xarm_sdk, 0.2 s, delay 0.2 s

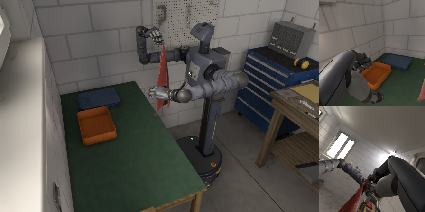R 391 2 820, -20 80 -57, -8 57 82, 0, tips 15 42 124, 22 52 126, 4 44 124, -13 47 122, -27 49 109. L 533 274 616, -7 -66 -75, -73 55 -42, 70, tips 15 -4 124, 21 -90 125, 4 -89 125, -12 -90 122, -27 -91 108. Base. Camera 1007 1296 1333, -35 -74 -58, -91 42 1
right.set_servo_cartesian([391.1, 2.4, 820.1, 124.8, -2.8, -168.2])
right.set_gripper_position(0)
right.move_thumb(14.5, 41.8, 124.0)
right.move_index(22.1, 51.9, 126.1)
right.move_middle(4.3, 44.4, 124.1)
right.move_ring(-12.8, 47.2, 121.9)
right.move_little(-27.2, 48.9, 109.5)
left.set_servo_cartesian([532.7, 274.5, 615.6, -150.9, -31.0, -143.0])
left.set_gripper_position(619)
left.move_thumb(14.8, -4.3, 124.4)
left.move_index(20.9, -89.5, 125.5)
left.move_middle(4.1, -89.0, 125.5)
left.move_ring(-12.2, -89.7, 121.6)
left.move_little(-27.5, -91.4, 108.5)
base.move(0.0, 0.0, 0.0)

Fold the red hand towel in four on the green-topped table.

right.set_servo_cartesian([391.2, 2.2, 820.3, 124.8, -2.8, -168.2])
right.move_thumb(18.9, 73.2, 107.7)
right.move_index(18.8, 30.9, 117.0)
right.move_middle(5.0, 38.0, 120.3)
right.move_ring(-12.7, 47.8, 121.8)
right.move_little(-27.1, 48.9, 109.5)
left.set_servo_cartesian([492.1, 285.5, 612.6, -139.0, -18.1, -148.7])
left.set_gripper_position(616)
left.move_thumb(14.9, -4.7, 124.3)
left.move_index(20.8, -89.8, 125.3)
left.move_middle(4.2, -89.1, 125.5)
left.move_ring(-12.2, -89.9, 121.6)
left.move_little(-27.4, -91.4, 108.5)
base.move(-0.2, 0.0, 0.0)
